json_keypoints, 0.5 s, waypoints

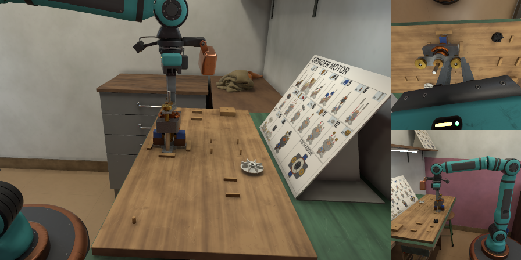R 559 222 158, 0 0 -100, -40 91 0, 23. Camera 807 -484 357, -22 90 -38, 97 25 2
{"arm": {"points": [559.1, 221.6, 277.9, 567.5, 201.7, 157.9, 550.0, 241.4, 158.0]}}

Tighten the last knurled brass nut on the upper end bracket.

{"arm": {"points": [558.7, 221.8, 277.5, 547.3, 209.7, 157.6, 569.0, 233.2, 157.5]}}
